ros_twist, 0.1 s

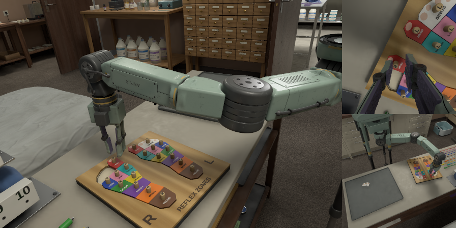R 769 319 73, 0 0 -100, -96 -27 0, 24. Base. Camera 313 778 503, 43 -77 -47, -89 -46 -7

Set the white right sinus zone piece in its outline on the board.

twist: {linear: {x: -0.074, y: -0.210, z: 0.009}, angular: {x: 0.01, y: -0.01, z: 0.47}}
gripper: {position: 0.024}
cmd_vel: {linear: {x: 0.000, y: 0.000}, angular: {z: 0.00}}
